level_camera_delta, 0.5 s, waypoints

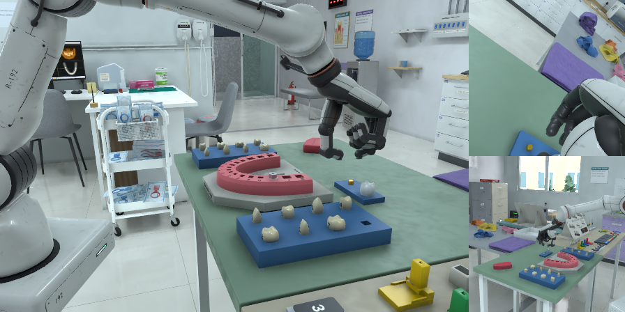R 244 231 725, -2 100 -2, 98 2 21, 13, tips 24 42 155, 25 92 156, 9 61 105, -14 57 94, -30 56 85. Base. Camera 301, -1 28 96, 100 2 0

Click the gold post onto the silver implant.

R513534503502492499499t500500500i500500500m500500500r500500500l500500500
